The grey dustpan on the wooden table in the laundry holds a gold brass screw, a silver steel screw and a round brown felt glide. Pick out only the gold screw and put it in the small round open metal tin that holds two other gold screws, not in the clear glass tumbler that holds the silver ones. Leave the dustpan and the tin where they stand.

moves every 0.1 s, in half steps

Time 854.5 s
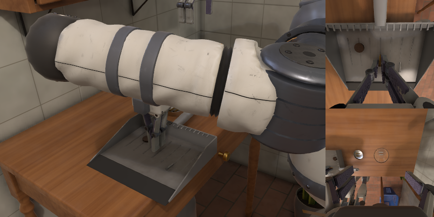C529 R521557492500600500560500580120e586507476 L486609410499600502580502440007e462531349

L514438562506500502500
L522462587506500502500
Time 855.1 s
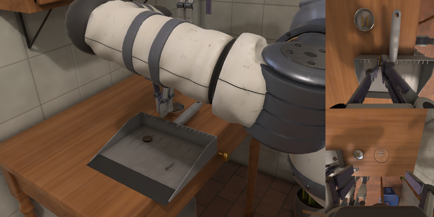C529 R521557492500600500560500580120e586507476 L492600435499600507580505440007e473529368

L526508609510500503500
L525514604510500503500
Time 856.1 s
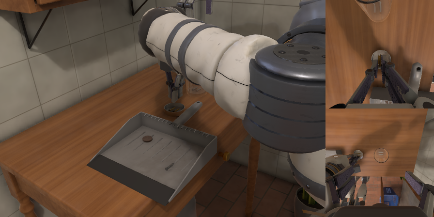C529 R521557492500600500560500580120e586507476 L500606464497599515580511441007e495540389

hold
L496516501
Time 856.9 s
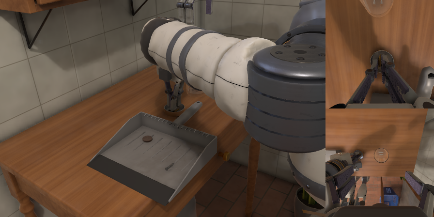C529 R521557492500600500560500580120e586507476 L498613464497599515580512441007e496544389

hold
L500500500
hold
hold
L500500500500500500504
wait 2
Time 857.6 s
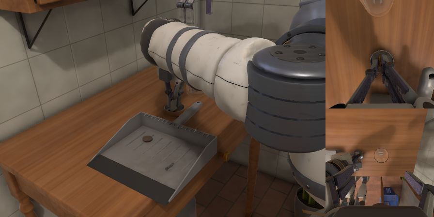C529 R521558492500600500560500580120e586507476 L498613464496599515580512441007e496544389

hold
hold
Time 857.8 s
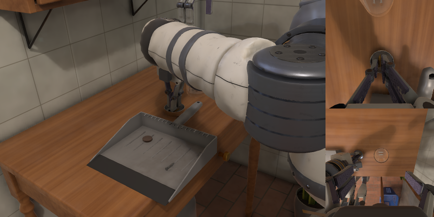C529 R521558492500600500560500580120e586507476 L498613464496599515580512441008e496544389

hold
hold
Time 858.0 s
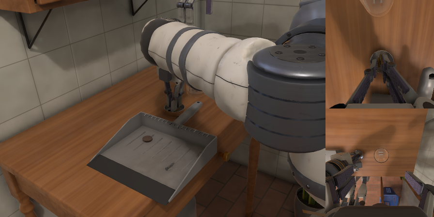C529 R521557492500600500560500580120e586507476 L498613464496599515580512441012e496544389

hold
L500480500500500500540
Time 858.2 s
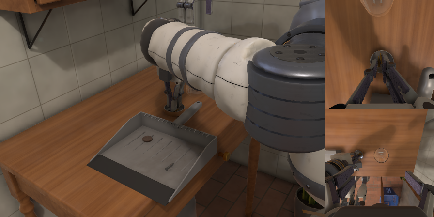C529 R521557492500600500560500580120e586507476 L498613464496599515580512441012e496544389

L502460501500500500540
L505436495500500500540
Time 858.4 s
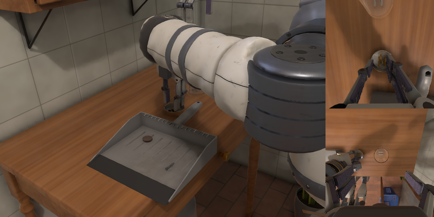C529 R521557492500600500560500580120e586507476 L499610464496599515580512441046e495542389

L511426491500500500534
L521422483
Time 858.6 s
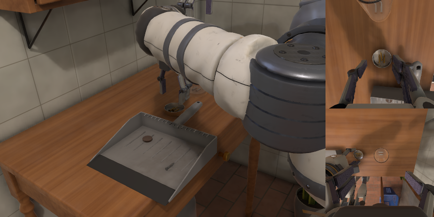C529 R521558492500600500560500580120e586507476 L499603463496599515580512441074e494538388

L531430479
L531446477
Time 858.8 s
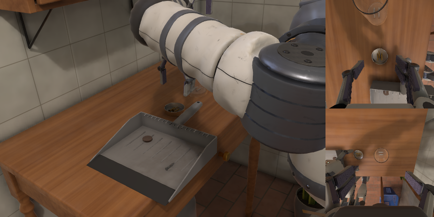C529 R521558492500600500560500580120e586507476 L502596461496599515580512441080e492533386

L524460482
L516478488
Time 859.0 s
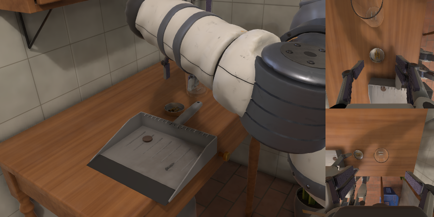C529 R521558492500600500560500580120e586507476 L505592459496599516580513441080e491529385

hold
hold
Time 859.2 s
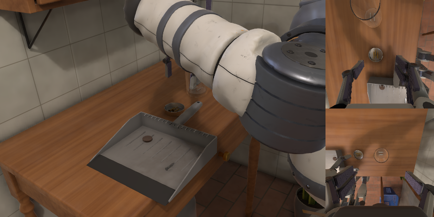C529 R521558492500600500560500580120e586507476 L506590458496599515580512441080e491528385

hold
hold
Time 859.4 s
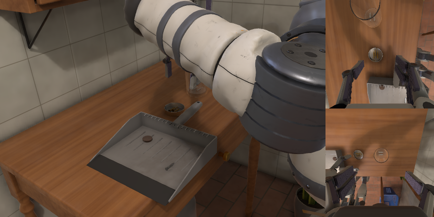C529 R521558492500600500560500580120e586507476 L506591458496599515580512441080e491529385

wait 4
L500498500
hold
hold
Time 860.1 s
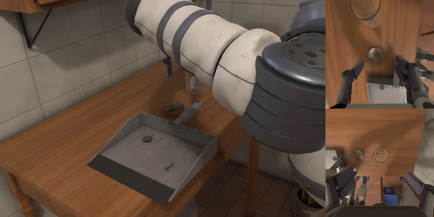C529 R521557492500600500560500580120e586507476 L506590458496599515580512441080e491529385

hold
hold
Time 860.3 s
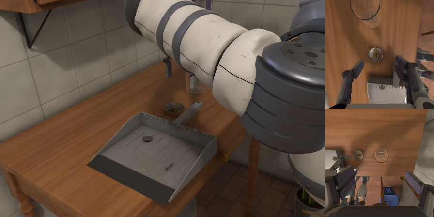C529 R521557492500600500560500580120e586507476 L506590458496599515580512441080e491528385

hold
hold
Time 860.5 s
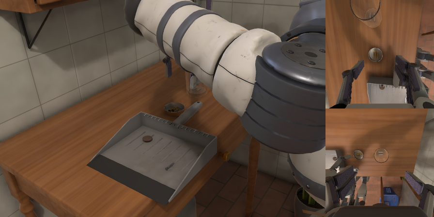C529 R521558492500600500560500580120e586507476 L506590458496599515580512441080e491528385

done
